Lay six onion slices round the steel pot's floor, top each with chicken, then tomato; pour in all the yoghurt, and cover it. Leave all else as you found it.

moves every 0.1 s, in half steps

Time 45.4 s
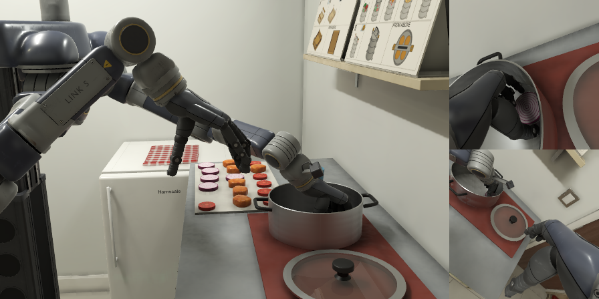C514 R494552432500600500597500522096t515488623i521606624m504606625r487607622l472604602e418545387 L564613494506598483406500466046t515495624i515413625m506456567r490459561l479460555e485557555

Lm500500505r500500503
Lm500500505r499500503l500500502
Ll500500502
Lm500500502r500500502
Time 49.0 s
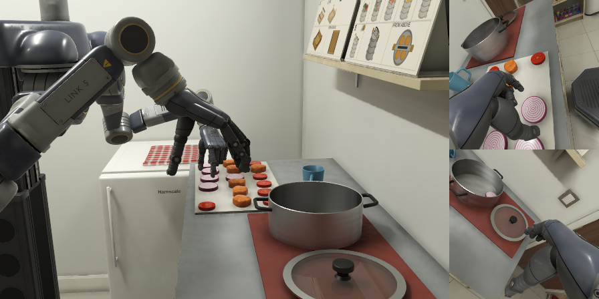C514 R494552432500600500597500522096t515488623i521606624m504606625r487607622l472604602e418545387 L485603593485598491453501588050t515497624i515409625m506457574r490459566l479461560e410573621

hold
L498498499
L498502499
L502516494502500499500
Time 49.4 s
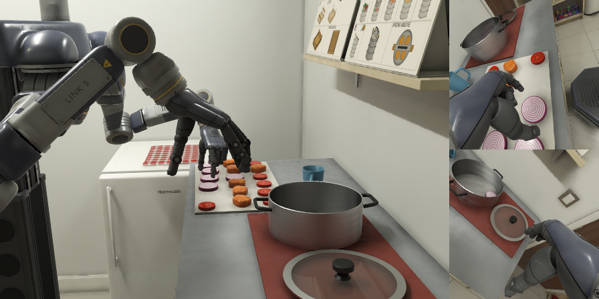C514 R494552432500600500597500522096t515488623i521606624m504606625r487607622l472604602e418545387 L485603593485598491453500588050t515497624i515409625m506457574r490459566l479461560e410573621

L505532489t500495500i500505500
L503540490t500494500i500506500
L500542494i500506500
L501532498500500500500t500495500i500506500
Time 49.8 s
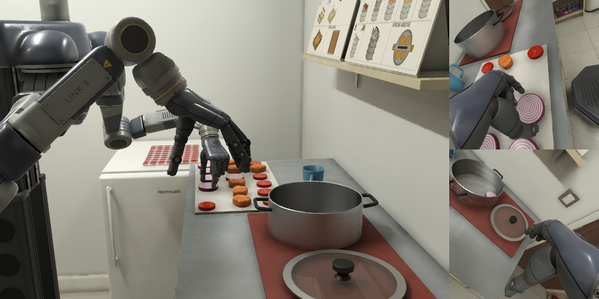C514 R494552432500600500597500522096t515488623i521606624m504606625r487607622l472604602e418545387 L486612591485599492453500588041t515492624i515415625m506457574r490459566l479461560e410576618

L498522499t500495500i500506500e500500500
Li500501500e499498502
L498504501i501504500m500500499r500500499l500500499
Lt501495500i501506500m500500497r500500497l500500497
